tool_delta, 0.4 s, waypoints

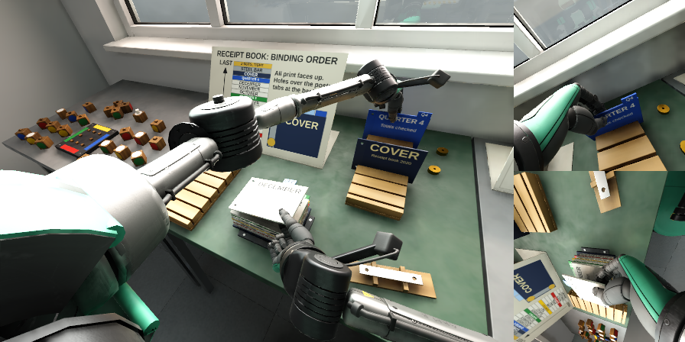R 8 393 268, -29 12 95, 15 99 -7, 0, tips 14 40 124, 22 53 125, 5 53 125, -10 43 56, -22 42 51. L 330 384 566, 31 94 10, -42 23 -88, 1, tips 15 -37 124, 24 -52 125, 6 -53 125, -10 -41 66, -21 -39 59. Base. Head 38 36. Camera 1239, -8 70 71, 99 12 0

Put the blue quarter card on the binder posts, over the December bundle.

R502499503488498493500t501520492i498490495m500490496r501499500l500500500 L509493461500500500499t503476490i498509495m499512494r500500495l501499495 B500500500
